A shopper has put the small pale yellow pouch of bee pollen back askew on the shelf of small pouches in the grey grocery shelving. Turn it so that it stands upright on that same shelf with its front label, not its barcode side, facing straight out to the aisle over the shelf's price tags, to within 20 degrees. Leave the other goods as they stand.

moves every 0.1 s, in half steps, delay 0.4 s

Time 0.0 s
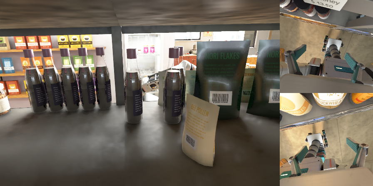C519 R552611457500600500400500492144e482583485 L678593470500600500400500492144e744568503

hold
R500494500 L500494500
R501480502e500476508 L501480502e497470518
R501460502e502454512 L501460502e495448525
R501444502e502438512 L499442503e494430527
R500436500e503434510 L500436500e491428519
R499440496e502438506 L499440498e495434512
R499448496e501442502 L501448496e500442506
R499460498e496452499 L501460497e506452498
R500476500 L500476500e506470498
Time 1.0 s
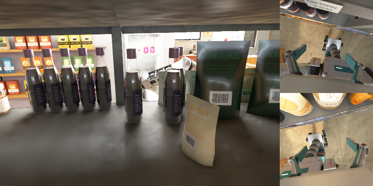C519 R552606457500600500400500492144e483578487 L678588470500600500400500492144e744562506

hold
R500498500
hold
hold
hold
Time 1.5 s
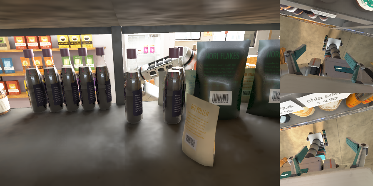C519 R552596457500600500400500492144e483566487 L678578470500600500400500492144e743550508

hold
E490500
E467500
E441500
E429499
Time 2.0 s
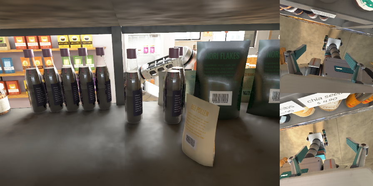C519 R552595457500600500400500492144e482566487 L678577470500600500400500492144e744550508

E439499
hold
hold
hold
hold
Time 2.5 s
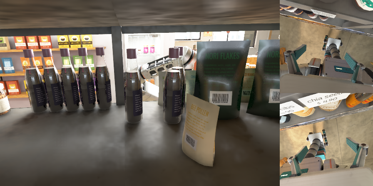C519 R552595457500600500400500492144e482566487 L678577470500600500400500492144e744550508

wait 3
R500498500502502499495
R498498501502506496500
R494496502506514491489
R490492503510522486500
R487490502513528481496
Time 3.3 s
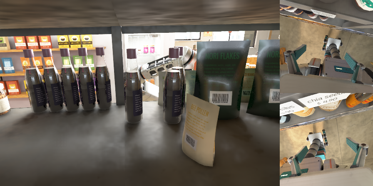C519 R552595457500600500400500492144e482566487 L678577470500600500400500492144e744550508

R485486503517534478500
R485486503520536476494
R486484505521536475500
R486482505523534474495
R486482505523532474500
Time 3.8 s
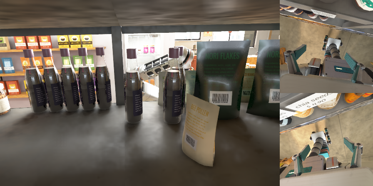C519 R551594457507600504400507503128e480569488 L678577470500600500400500492144e744550508

R485480503525532473495
R486480505525530473500
R488478504526530471494
R488476504527530473500
R487474502529528472494
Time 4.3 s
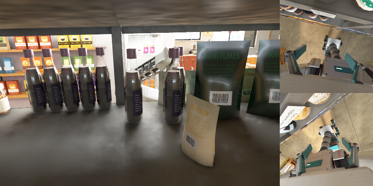C519 R548591458528595514407522529117e474577489 L678577470500600500400500492144e744550508

R485474503529528472500
R485474503528526470495
R486472505528526470500
R488472504531524471494
R487470502531524471500
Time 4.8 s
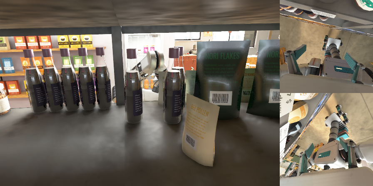C519 R546586459549584523422532553101e469585491 L678577470500600500400500492144e744550508

R487470502532522470494
R486468500531522468500
R484466502531522468494
R484466499532522470500
R486466500532520470494
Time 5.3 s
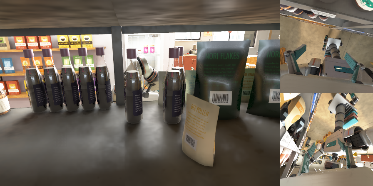C519 R543581459570566528440533573090e465593496 L678577470500600500400500492144e744550508

R484466499532520470500
R483464500532518470494
R482464498534518468500
R482464498533518467494
R483464497533516467500
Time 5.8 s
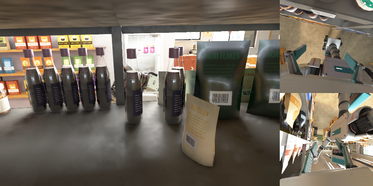C519 R540574460586542528459525588072e461601502 L678577470500600500400500492144e744550508

R482462498533516467494
R482462496534516468500
R481462494534516468494
R481464494536514467500
R479464495533512467497
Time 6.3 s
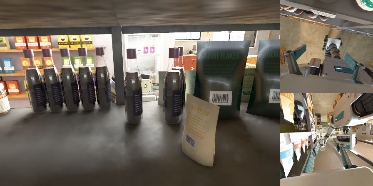C519 R536566459596515523476511596060e458608509 L678577470500600500400500492144e744550508

R479464495533512467500
R482468496529510472500
R487476495522508479500
R490486497515506487500
hold
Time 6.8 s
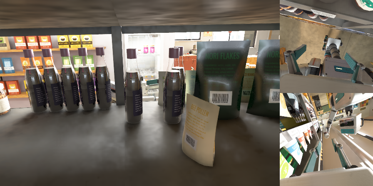C519 R532559458598489513486491599046e456614518 L678577470500600500400500492144e744550508

hold
R500498500
hold
hold
R499498498500500497500
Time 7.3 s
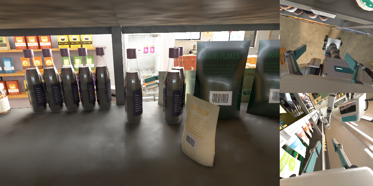C519 R530554458596473504489478597046e455618524 L678577470500600500400500492144e744550508

R496494498505502494500
R492488496513504488500
R488480494520506480500
R484472494527508473500
R480468492532510470500
R479466491534510468500
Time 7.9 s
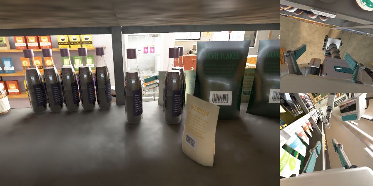C519 R529554457596472504489477597046e455618525 L678577470500600500400500492144e744550508

R477466489534510466500
R476468487534508466500
R475468489534508466500
R475468489536508467500
R476470487536508467500
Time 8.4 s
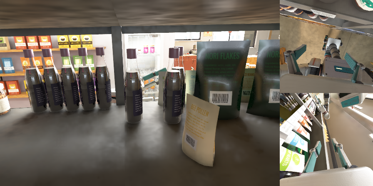C519 R526548456589456492489461592046e455622532 L678577470500600500400500492144e744550508

R476472487534508466500
R478472486536508464500
R476472487536506464500
R478474486536506464500
R476476487534506466500
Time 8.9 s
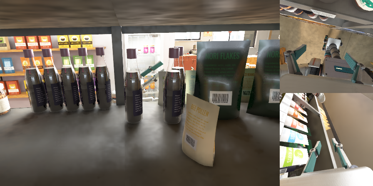C519 R521541454576440474483443580046e456625540 L678577470500600500400500492144e743550508

R478478486534506466500
R477478485536506467500
R477478485536504467500
R478480486534504466500
R480480485534504466500
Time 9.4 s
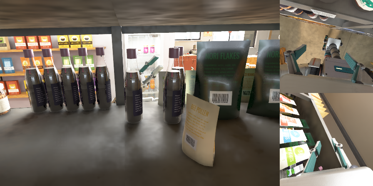C519 R517536451558432455470430565046e458628546 L678577470500600500400500492144e743550508

R480482485536504464500
R478484483537504466500
R478484486536504464500
R478484486534504466500
R478484486534504466500
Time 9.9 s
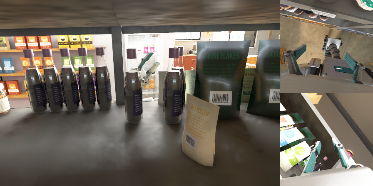C519 R512531448540434437454426548046e458633543 L678577470500600500400500492144e744550508

R478486483534504466500
R478488483536504464500
R481488484535504463500
R481490484533502464500
R481492484533502464500
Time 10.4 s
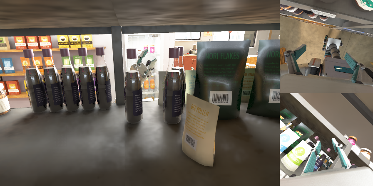C519 R508528445524444420436429531046e457631534 L678577470500600500400500492144e744550508

R481492484533502464500
R484494484533502464500
R485494486533502464500
R485496486533502464500
R487496485533500464500
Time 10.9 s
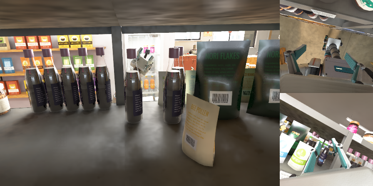C519 R504525441510461408420442516046e455620527 L678577470500600500400500492144e744550508

R487498485533500464500
R488500484533500464500
R490504485533500464500
R493506487532500462500
R495508489530500463500
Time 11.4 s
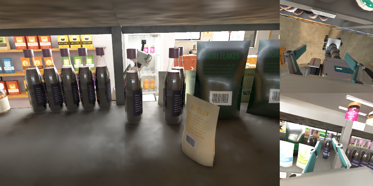C519 R500524438503482402408462504046e456607518 L678577470500600500400500492144e743550508

R496508491526500467500
R497506492520500476500
R498504494513500483500
hold
hold
